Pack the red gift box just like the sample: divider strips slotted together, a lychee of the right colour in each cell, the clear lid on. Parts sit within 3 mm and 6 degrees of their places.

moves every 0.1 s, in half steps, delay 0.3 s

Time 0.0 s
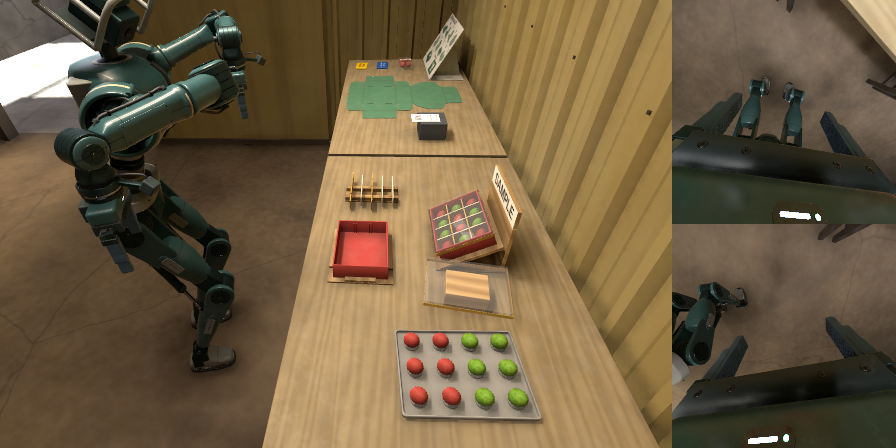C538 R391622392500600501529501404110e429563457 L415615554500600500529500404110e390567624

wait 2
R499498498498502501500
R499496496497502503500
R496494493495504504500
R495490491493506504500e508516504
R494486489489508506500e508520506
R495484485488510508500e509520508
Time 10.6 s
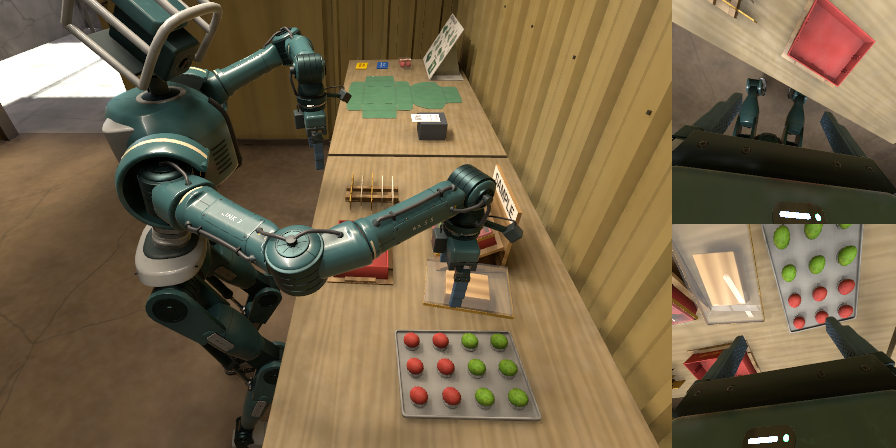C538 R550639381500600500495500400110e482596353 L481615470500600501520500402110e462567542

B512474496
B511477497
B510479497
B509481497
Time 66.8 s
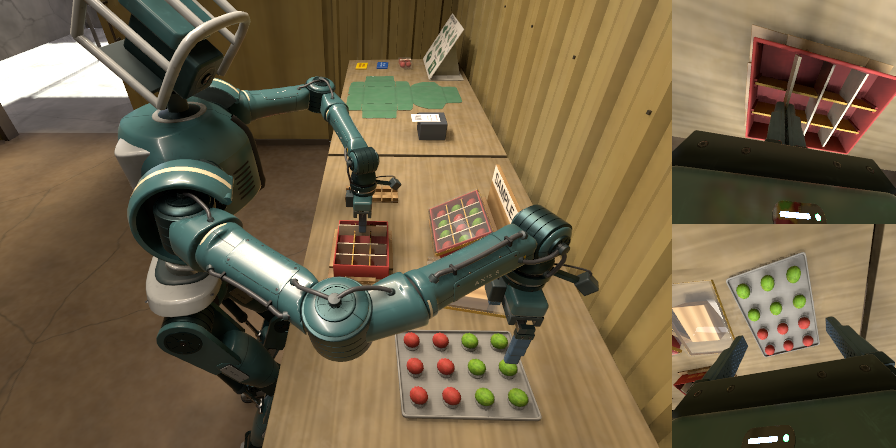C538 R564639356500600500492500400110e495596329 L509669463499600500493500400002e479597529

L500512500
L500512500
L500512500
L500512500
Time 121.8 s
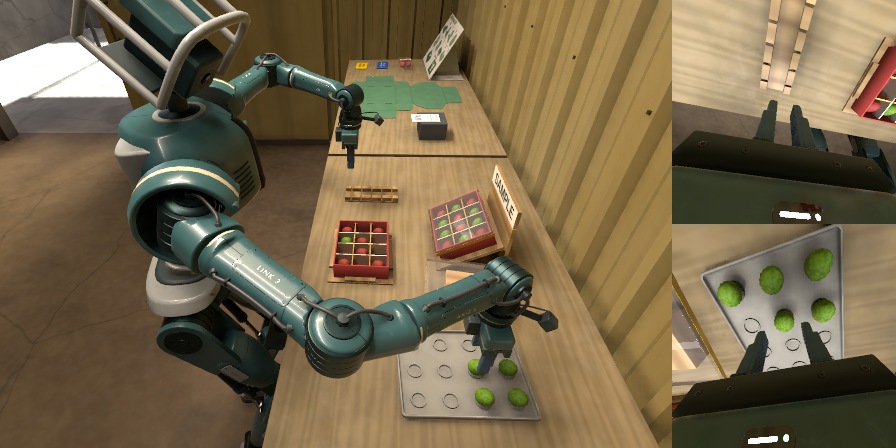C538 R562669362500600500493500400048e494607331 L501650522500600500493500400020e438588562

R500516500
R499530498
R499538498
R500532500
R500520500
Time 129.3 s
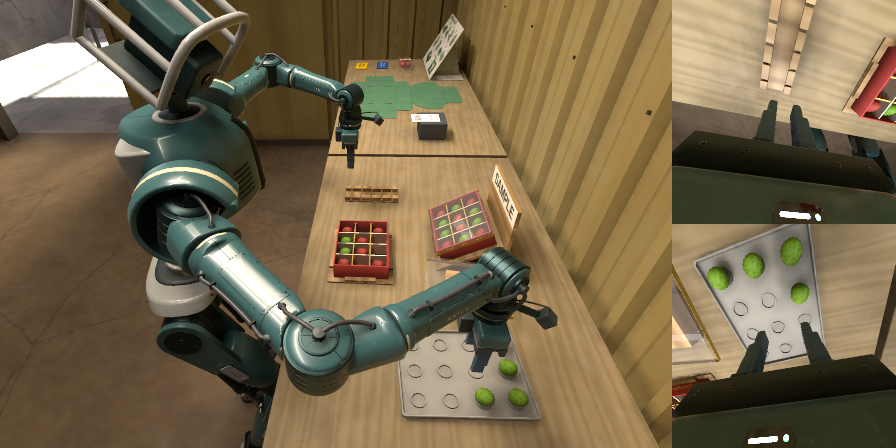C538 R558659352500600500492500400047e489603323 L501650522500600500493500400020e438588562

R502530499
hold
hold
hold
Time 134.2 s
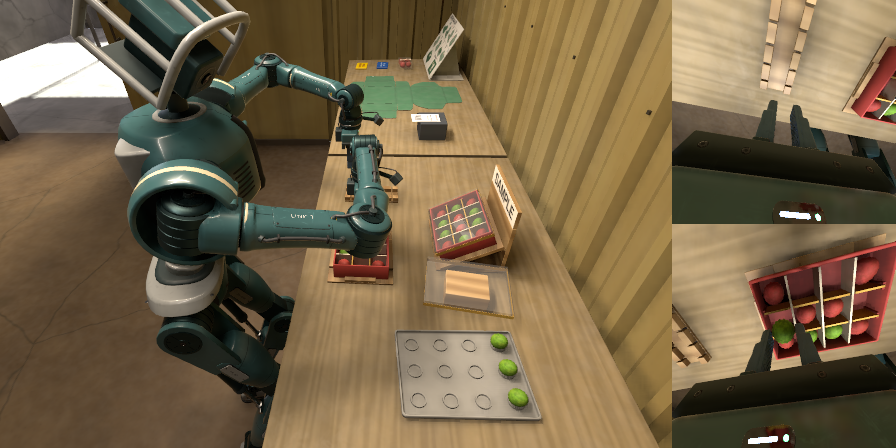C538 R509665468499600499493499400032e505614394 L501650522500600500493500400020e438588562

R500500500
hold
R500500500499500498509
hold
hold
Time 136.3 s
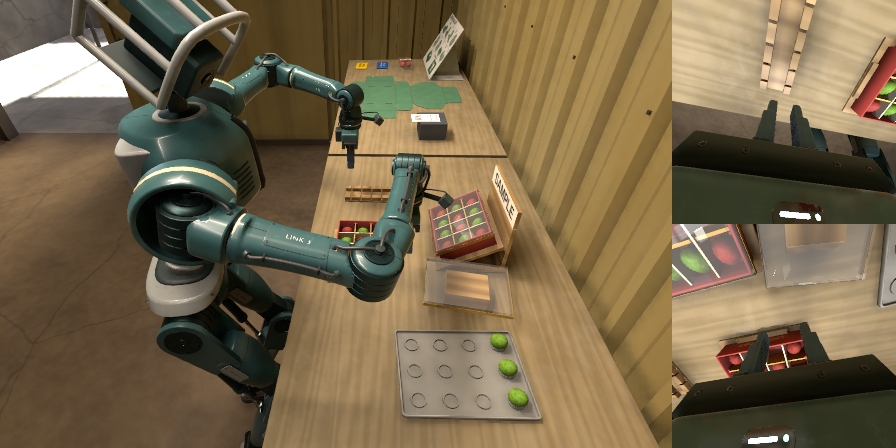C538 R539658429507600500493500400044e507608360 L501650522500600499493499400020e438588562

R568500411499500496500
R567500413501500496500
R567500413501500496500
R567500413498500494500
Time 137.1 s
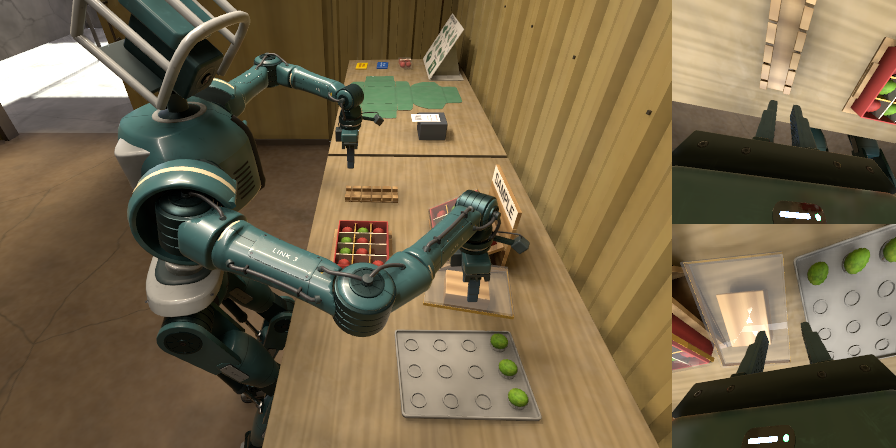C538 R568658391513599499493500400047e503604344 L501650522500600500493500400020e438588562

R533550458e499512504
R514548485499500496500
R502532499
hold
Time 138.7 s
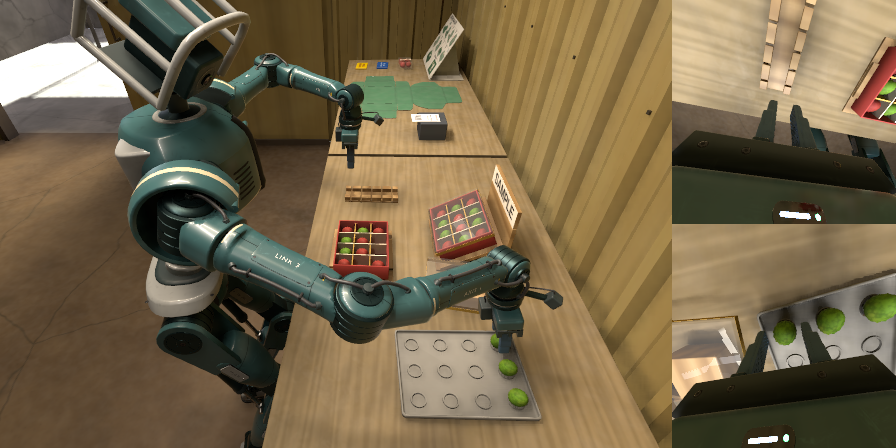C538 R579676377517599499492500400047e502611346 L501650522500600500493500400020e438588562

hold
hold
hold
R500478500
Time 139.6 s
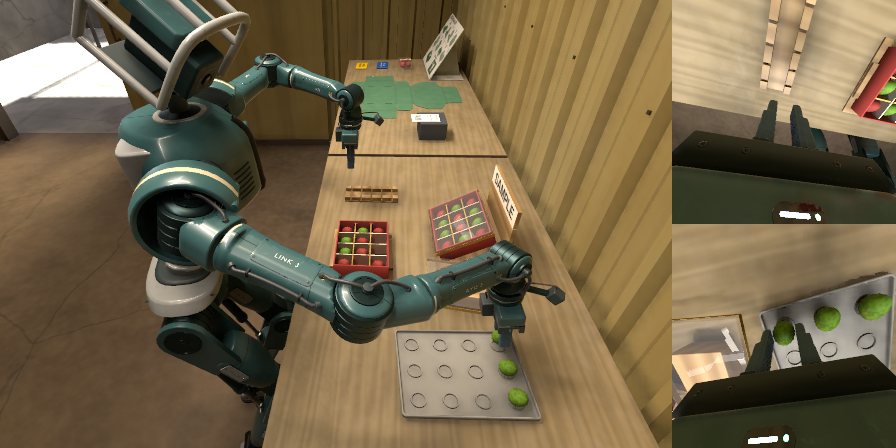C538 R578670377517598499492500400032e502607344 L501650522500600500493500400020e438588562

R416488567
R413498570
R411502571
R411502571
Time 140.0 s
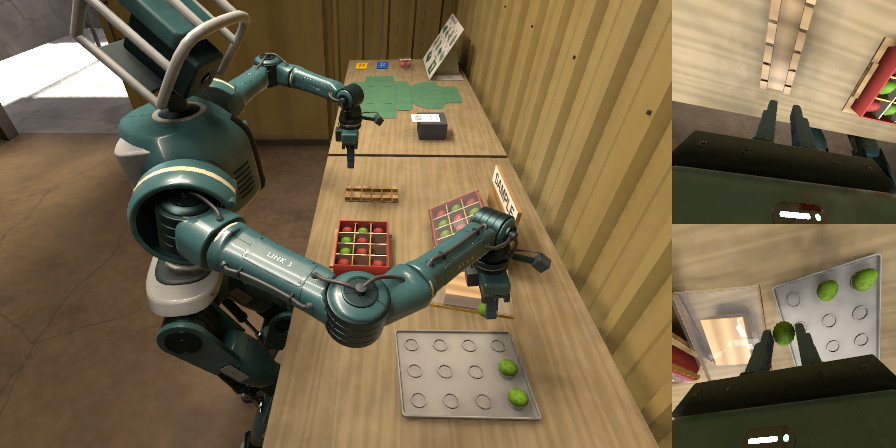C538 R566657387518598499492500400032e500604338 L501650522500600500493500400020e438588562

R411502571e506504513
R412502572
R413500570500500500500
R411500571
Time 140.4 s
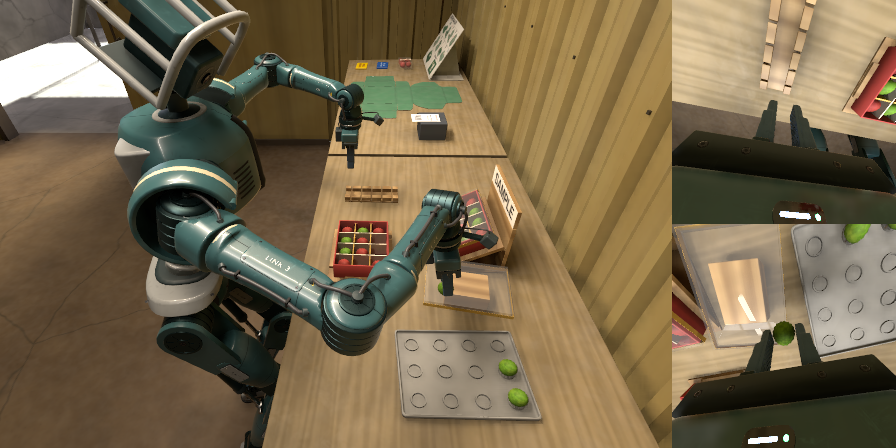C538 R547658402518598499492500400032e500606339 L501650522500600500493500400020e438588562

R413500570
R413502570
R413504570
R416508567e518512568
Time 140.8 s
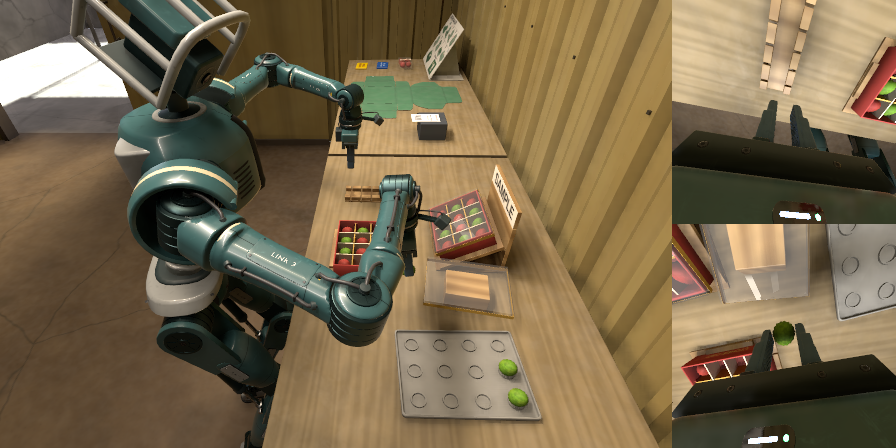C538 R528657417518598499492500400032e503608346 L501650522500600500493500400020e438588562

R435526552
R460544532
R480548515
R493540504500498500500
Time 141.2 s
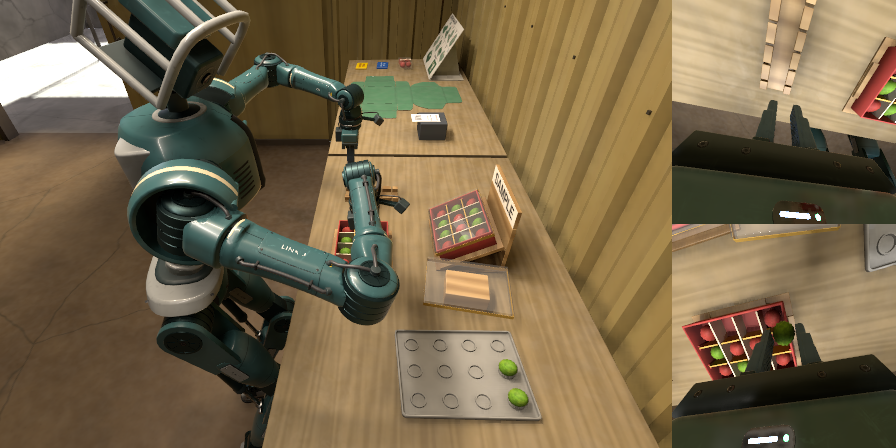C538 R510659432518598499492500400032e506612359 L501650522500600500493500400020e438588562

R500524500
hold
hold
hold
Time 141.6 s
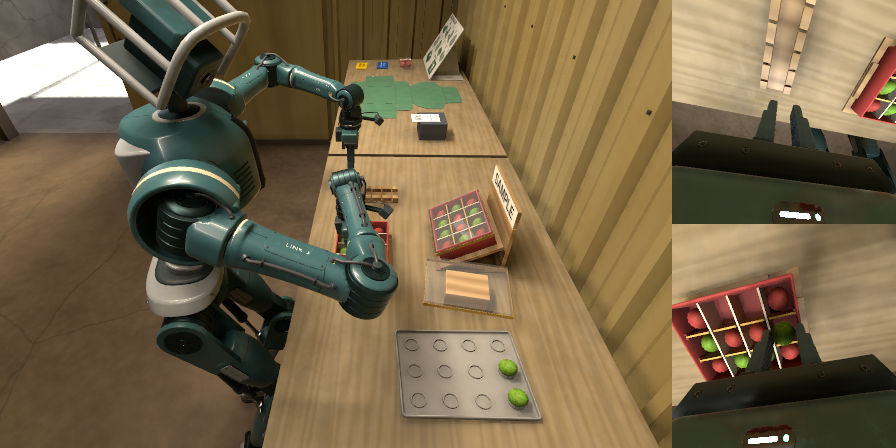C538 R506668435518598499493500400032e505616361 L501650522500600500493500400020e438588562

R500500500500500500509
hold
hold
hold
R500488500
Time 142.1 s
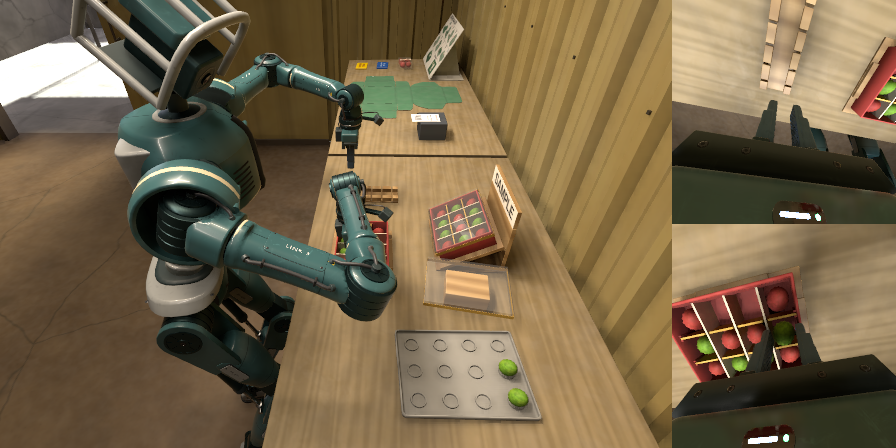C538 R507669435518598499493500400039e505616361 L501650522500600500493500400020e438588562

R502466499
R516450484
R540450460
R560460439500500500503
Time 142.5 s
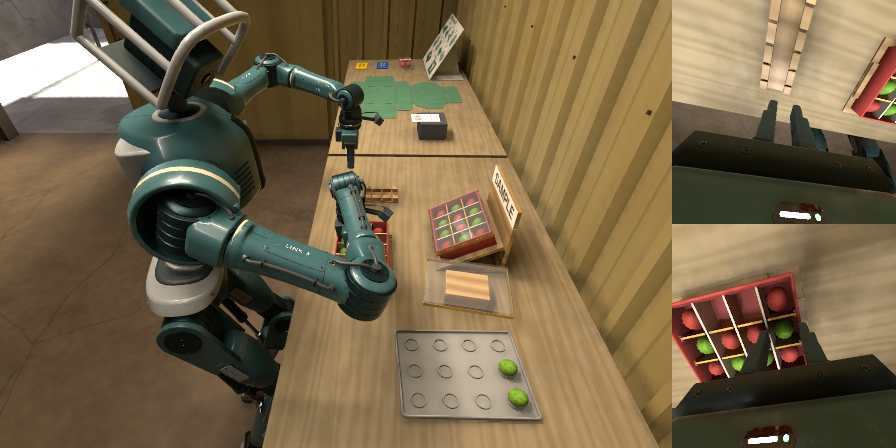C538 R507667434517598499493500400041e505615361 L501650522500600500493500400020e438588562

R571480427
R576496423501502502500e478480431
R576502423e477478436
R576500423
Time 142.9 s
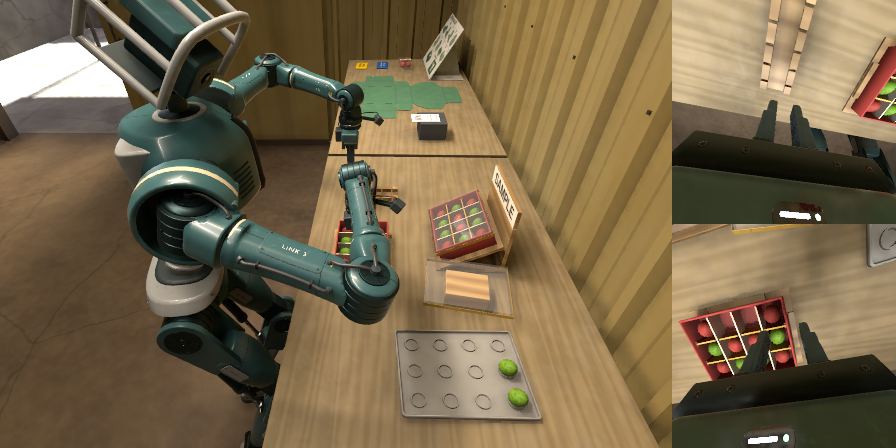C538 R516657425518598499493500400044e504609349 L501650522500600500493499400020e438588562

R577500421
R577500421
R575502421
R578500422500500500503
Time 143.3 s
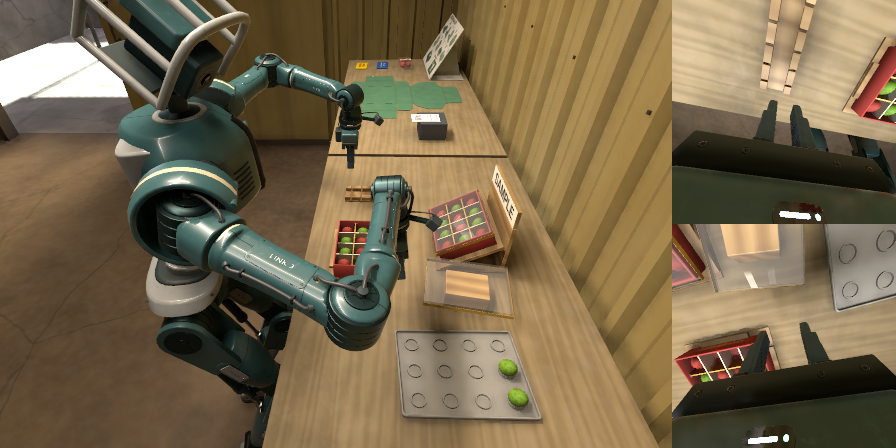C538 R533657408517599499492500400044e499606337 L501650522500600500493499400020e438588562

R578500422
R577500421
R575500421
R576498423e503488501
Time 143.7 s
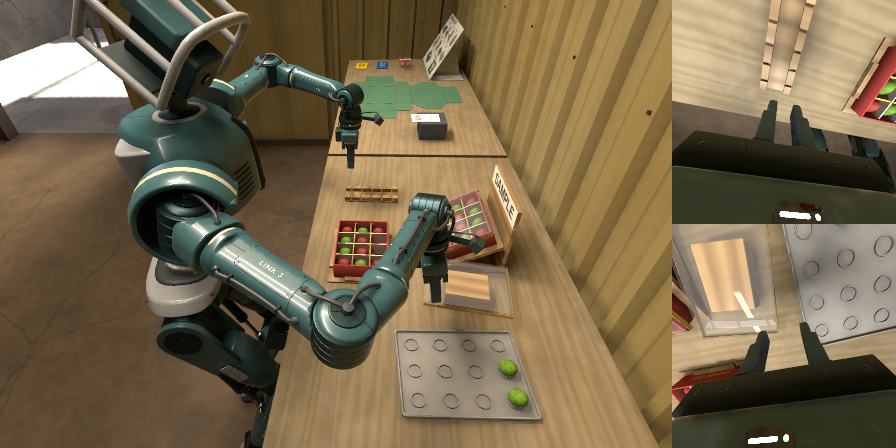C538 R549657391517599499492500400047e495604331 L501650522500600500493500400020e438588562

R576500423
R574512428
R565532435
R547548451
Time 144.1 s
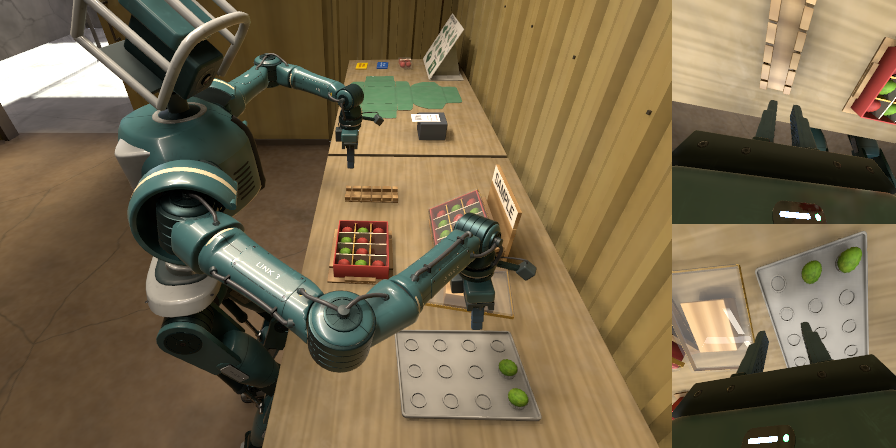C538 R566657374517599499492500400047e496603332 L501650522500600500493500400020e438588562

R524552476
R509542495
R503520501499500498500
hold
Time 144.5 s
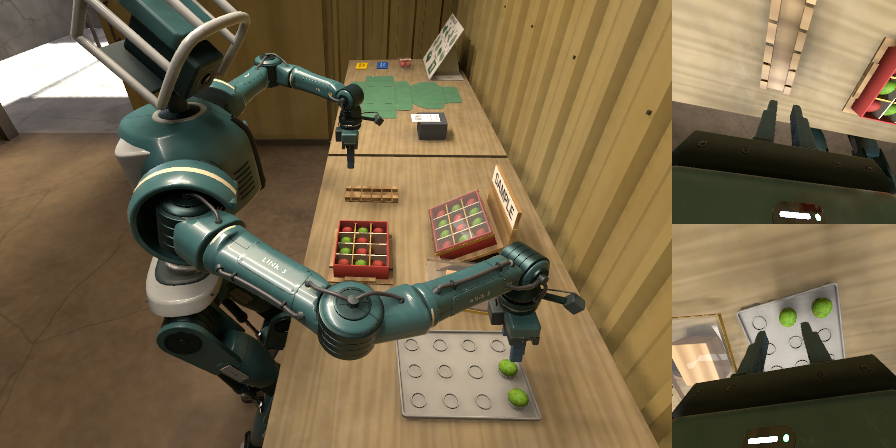C538 R578665362517599499492500400047e499606337 L501650522500600500493500400020e438588562

R498500501
hold
R500510500
R500524500
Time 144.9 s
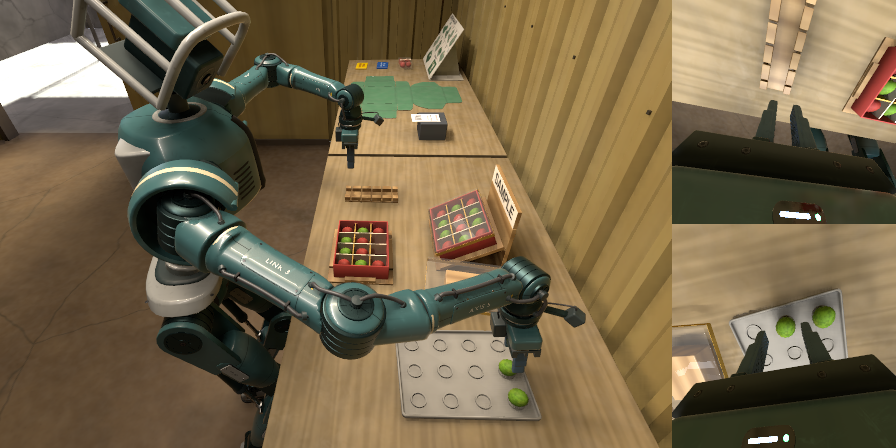C538 R578668362517598499492500400047e499607337 L501650522500600500493500400020e438588562

R500532500
R500534500
R500526500
R500512500
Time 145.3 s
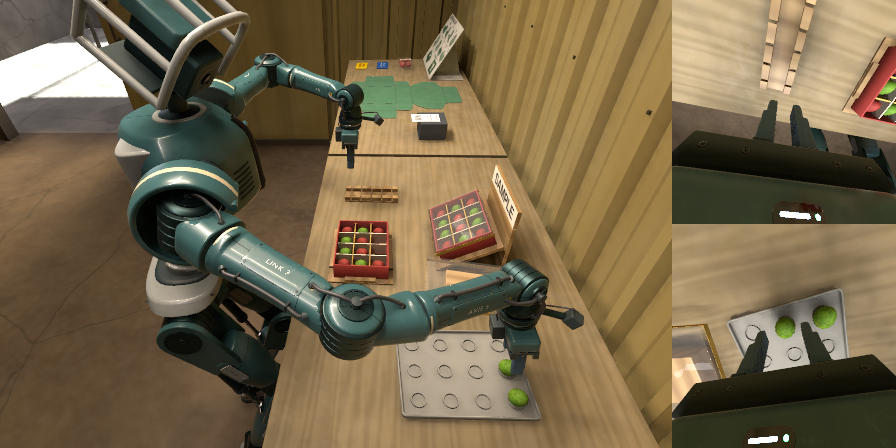C538 R578672362517598499492500400047e499609338 L501650522500600500493500400020e438588562

hold
R498500501500500500483
hold
R500500500
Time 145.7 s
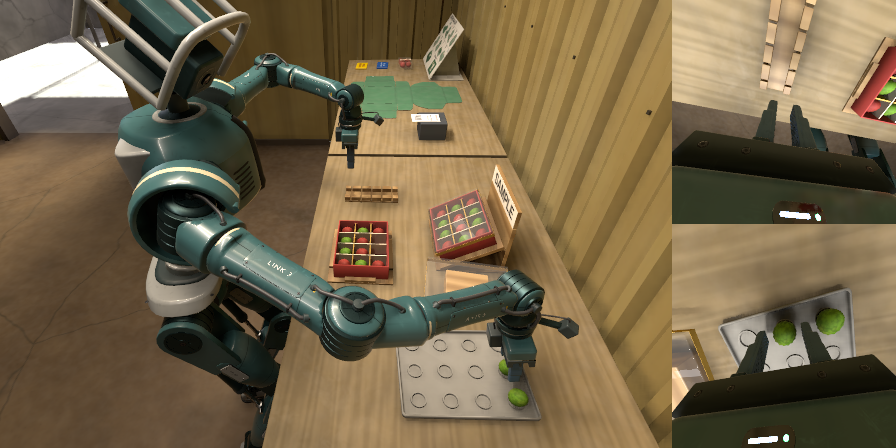C538 R578676361517598499492500400047e499610339 L501650522500600500493500400020e438588562

hold
hold
hold
R500478500
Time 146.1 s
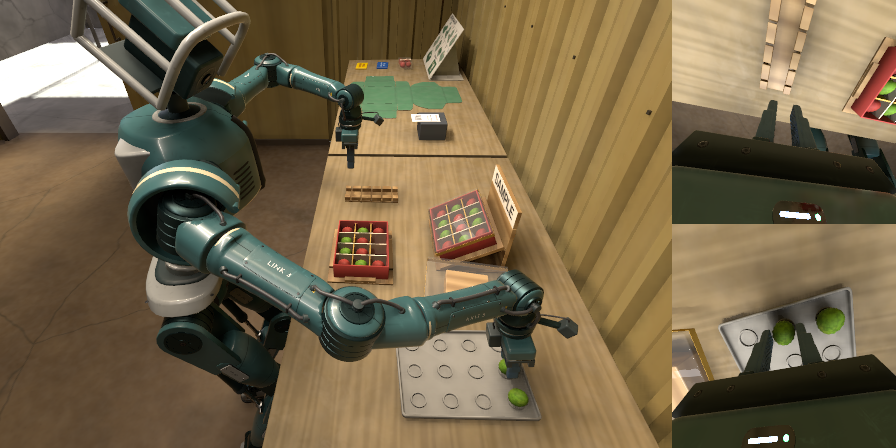C538 R578676361517598499492500400032e498610339 L501650522500600500493500400020e438588562

R499454503
R495428510e499464484
R485418524
R468434550
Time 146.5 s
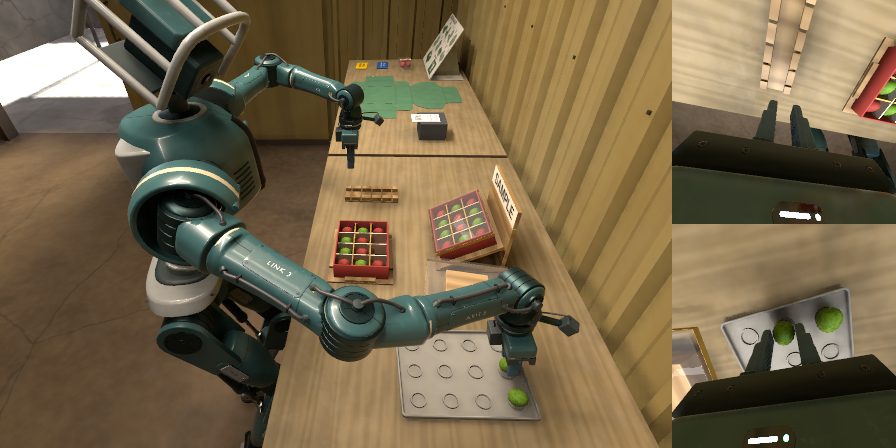C538 R578671362517598499492500400032e498609338 L501650522500600500493500400020e438588562

R453462576
R447484589
R443494592
R441502592e509502516
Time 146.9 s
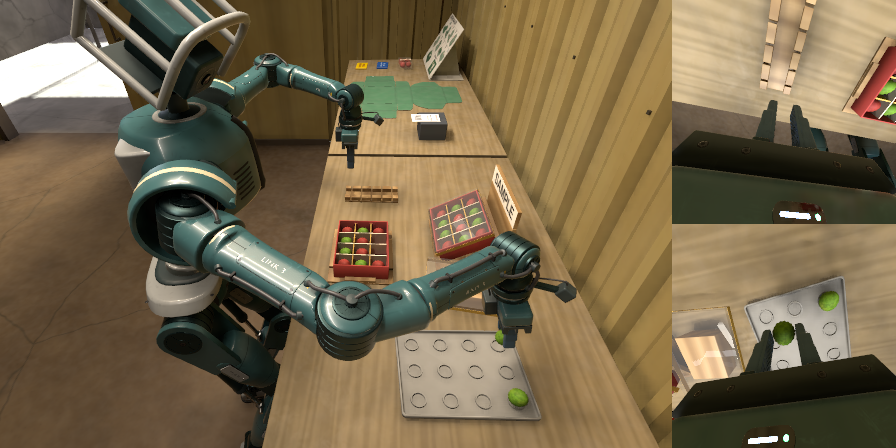C538 R572658372518598499492500400032e498603334 L501650522500600500493500400020e438588562

R442502594e514500523
R444500594
R444500594
R443500592
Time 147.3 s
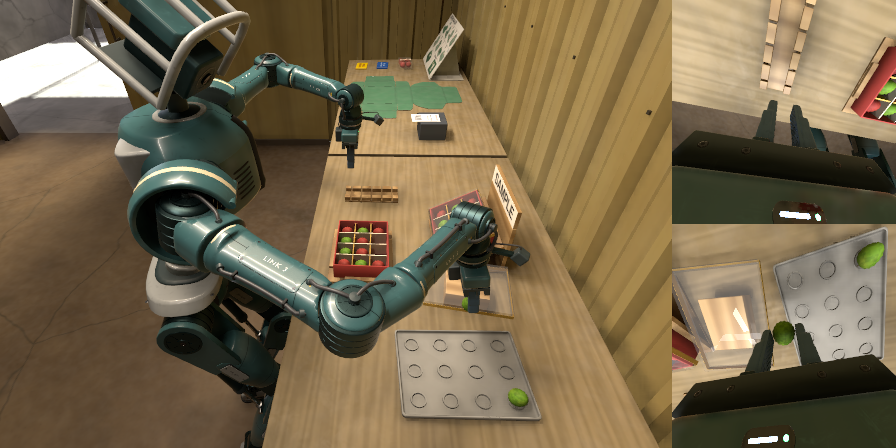C538 R559657392518598499492500400032e499604337 L501650522500600500493500400020e438588562

R441500592500498500500
R441500592
R443500592e521504560
R444500594e521500565
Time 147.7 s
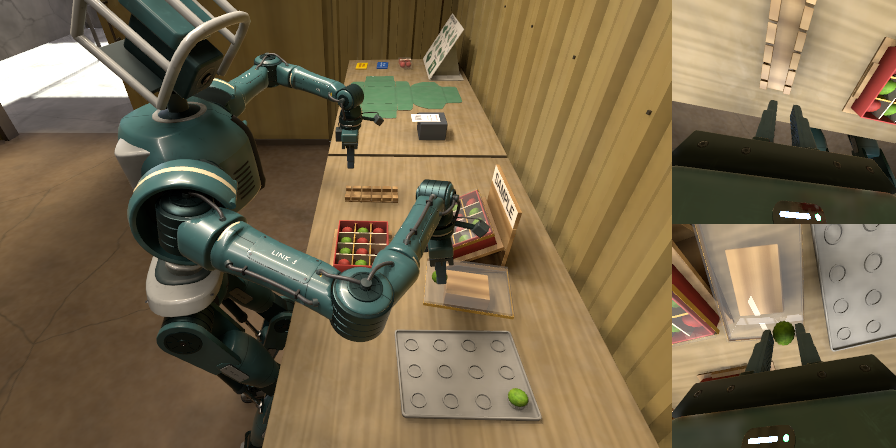C538 R547657412518598499493500400032e503606346 L501650522500600500493500400020e438588562

R444500594
R443500592
R441500592
R443504592
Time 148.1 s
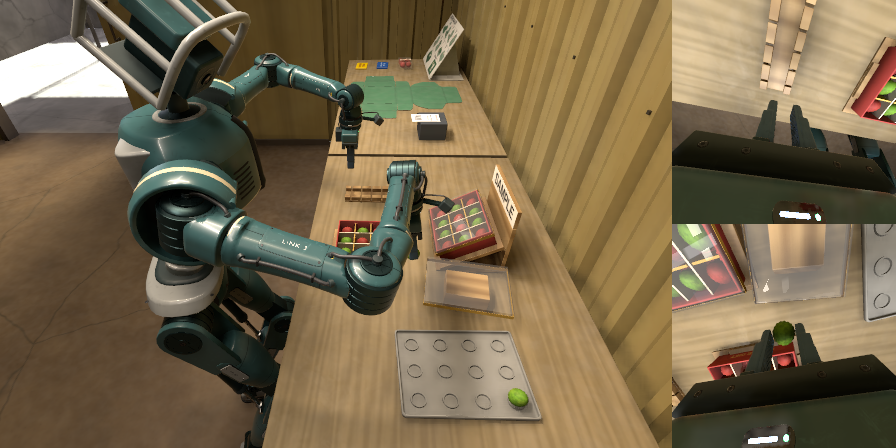C538 R535657432517598499493500400032e507607360 L501650522500600500493500400020e438588562

R446514587
R461534563
R477552535
R492552515e494518514
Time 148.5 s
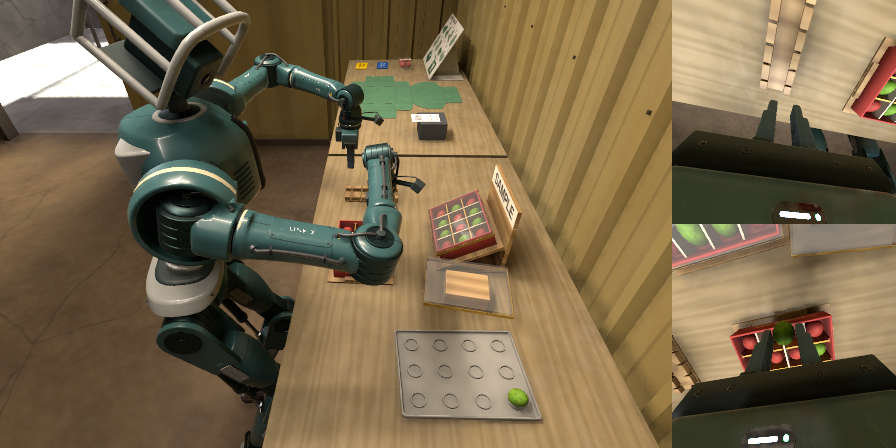C538 R523659451517599499493500400032e508610377 L501650522500600500493500400020e438588562

R497542503
R500522500
hold
hold
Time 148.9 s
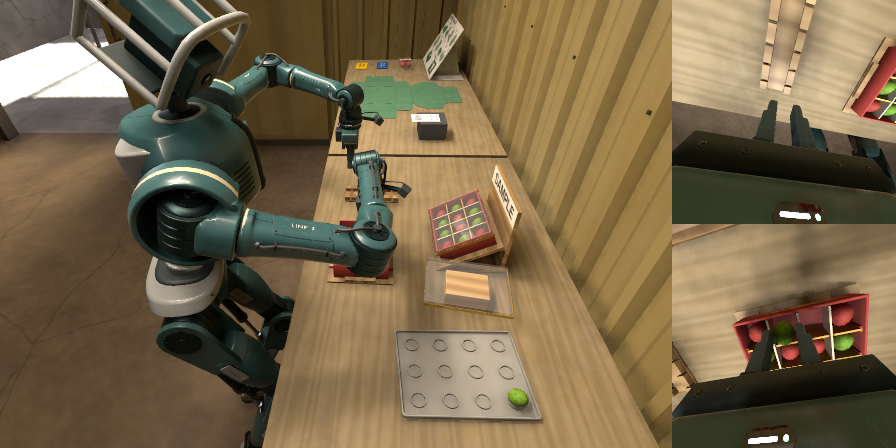C538 R520669456517599499493500400032e507614382 L501650522500600500493500400020e438588562

hold
R500500500499500498510
hold
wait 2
R500488500
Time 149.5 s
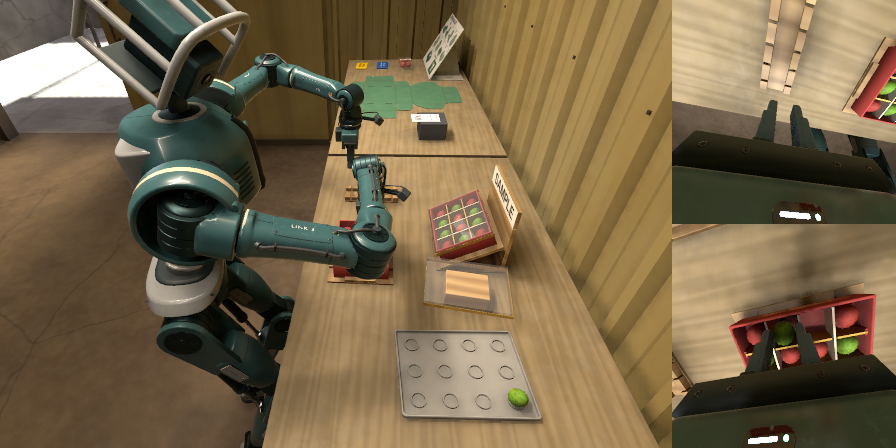C538 R520670456518598499493500400037e507615382 L501650522500600500493500400020e438588562

R501468497
R511450482
R524444457
R537454431
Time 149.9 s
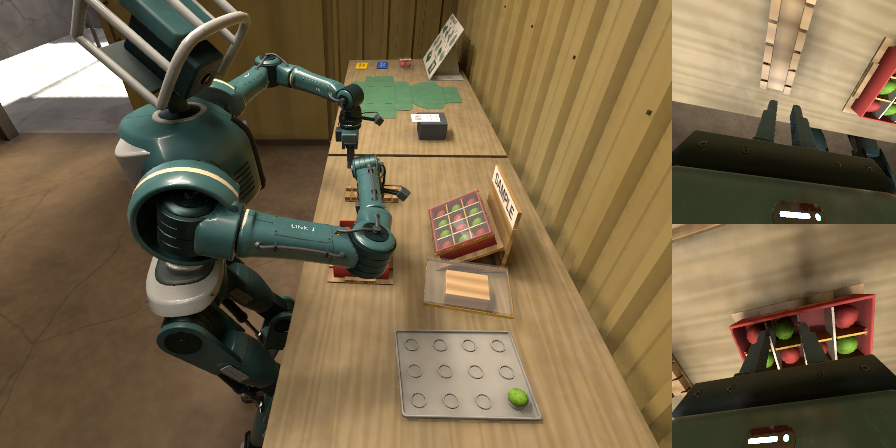C538 R520668456518598499493500400042e507613382 L501650522500600500493500400020e438588562

R547476411
R551494404
R550502402499500503500e488490418
R549502404499500503503e485486421
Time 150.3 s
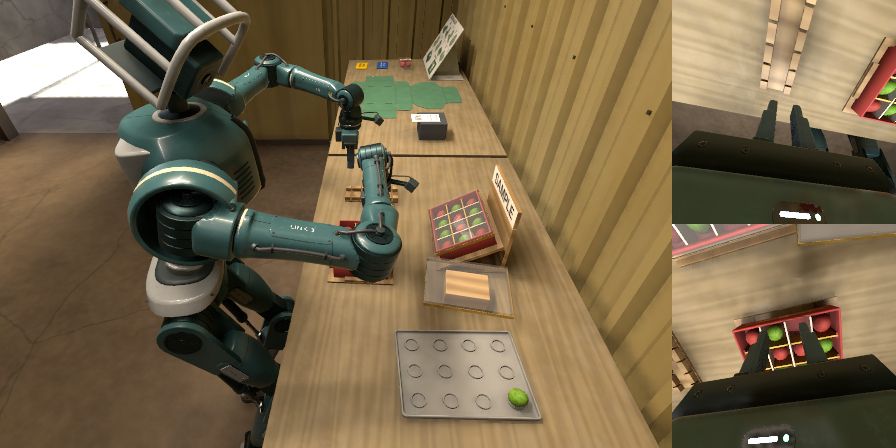C538 R525658445518598499493500400042e508609369 L501650522500600500493499400020e438588562

R551500404
R551500404
R553500403
R551500404
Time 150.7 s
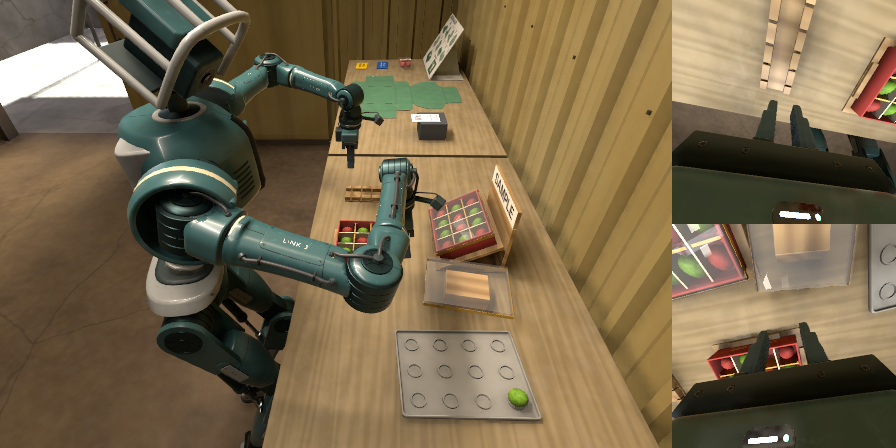C538 R536658424517599499493500400045e505607351 L501650522500600500493499400020e438588562

R549500404
R551500404500502500500e473486450
R551502404
R551500404
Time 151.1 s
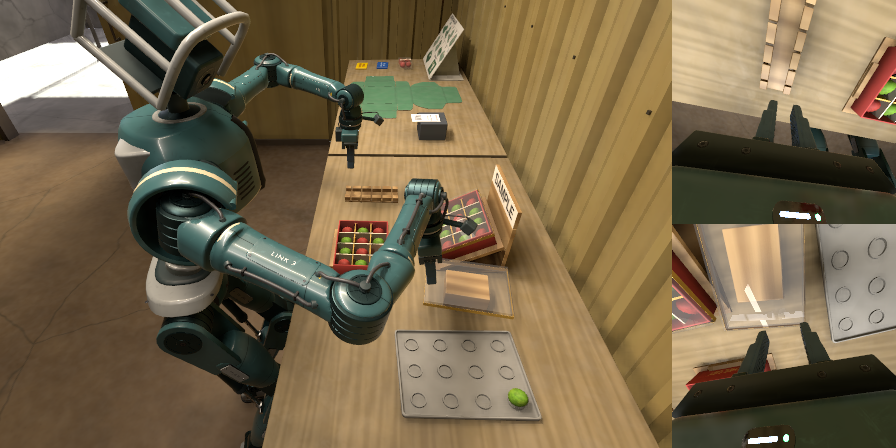C538 R548657404517598499493500400045e500605338 L501650522500600500493499400020e438588562

R551500404500500500500
R551500404500500500503
R551500404
R551500404
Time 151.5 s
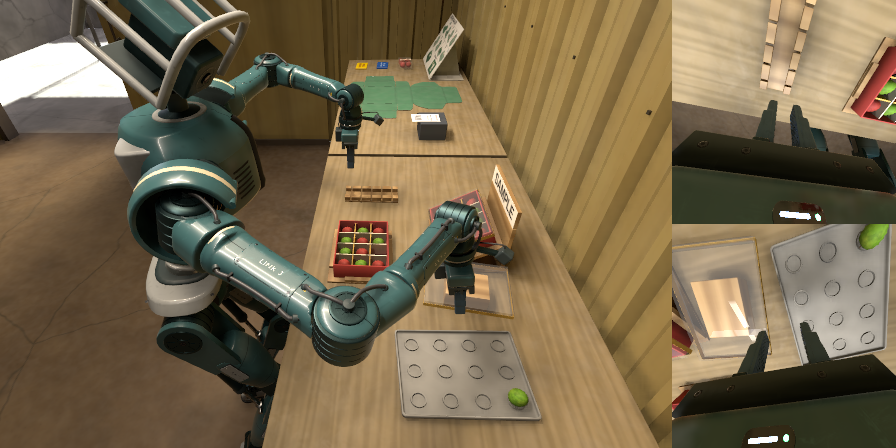C538 R558658383517599499492500400045e495603331 L501650522500600500493500400020e438588562

R551500404e499490496
R548510409
R543530419
R532548442
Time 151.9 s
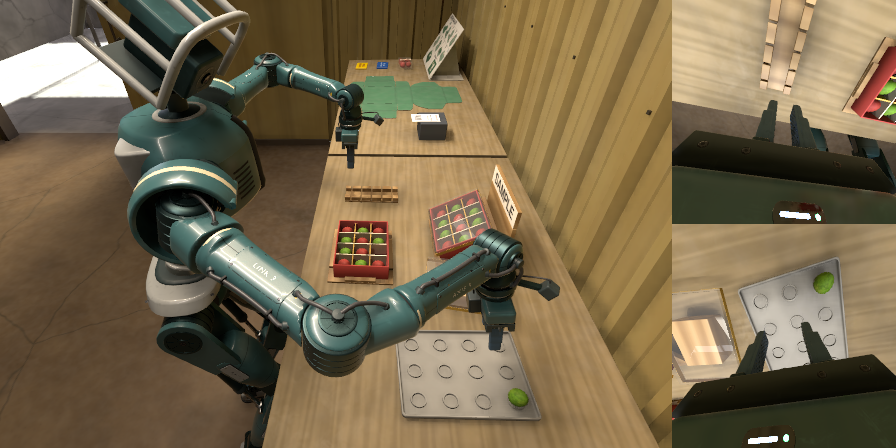C538 R570658362517599499492500400048e494602329 L501650522500600500493500400020e438588562

R516552470
R506540492
R502520499
hold
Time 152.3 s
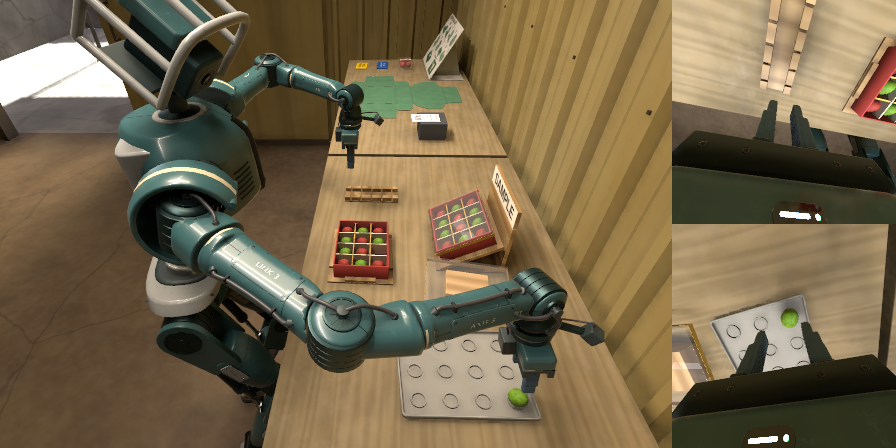C538 R578665346517599499492500400048e495605332 L501650522500600500493500400020e438588562

hold
hold
R500514500
R500530500
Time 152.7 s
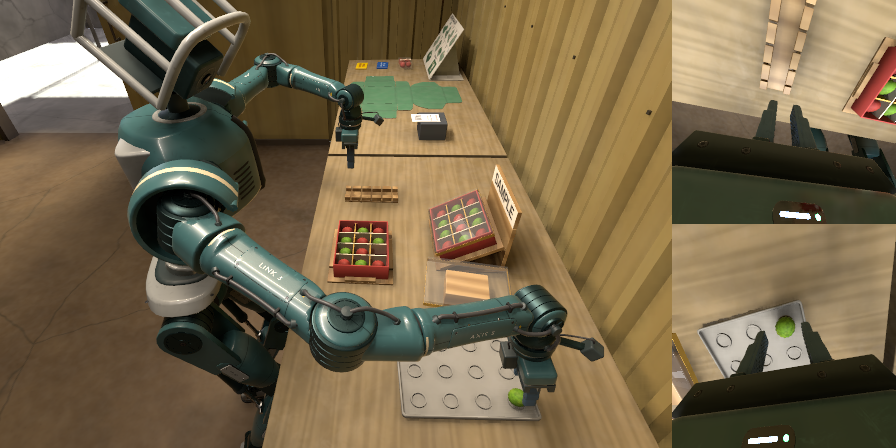C538 R578669346517598498492500400048e495606332 L501650522500600500493500400020e438588562

R500536500
R501532502
R500518500
R500506500
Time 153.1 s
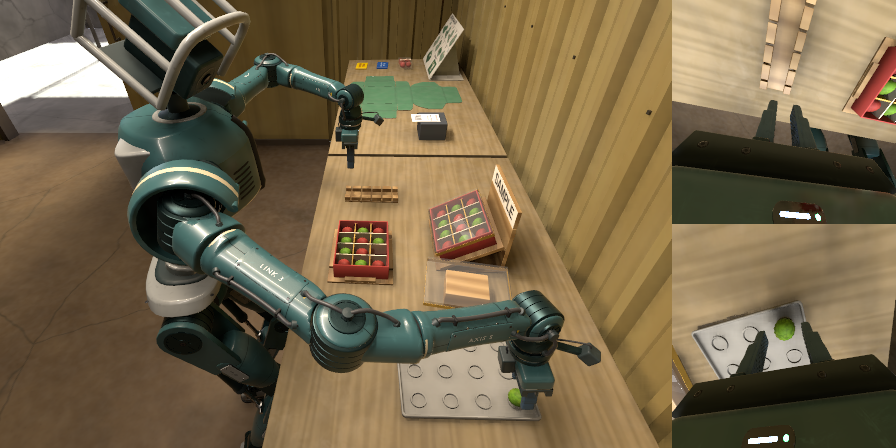C538 R578674346517599498492500400048e496608333 L501650522500600500493500400020e438588562

hold
R500500500502500499482
hold
hold
hold
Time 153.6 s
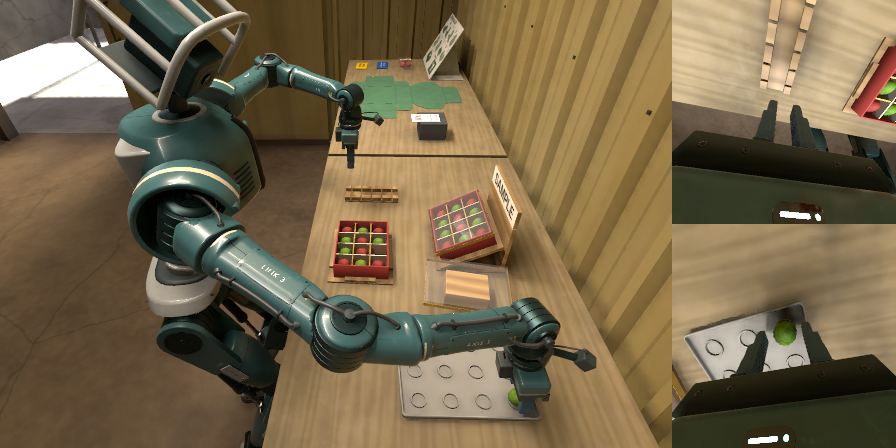C538 R578676346517598498492500400047e496610334 L501650522500600500493500400020e438588562

hold
hold
R500478500
R499452503
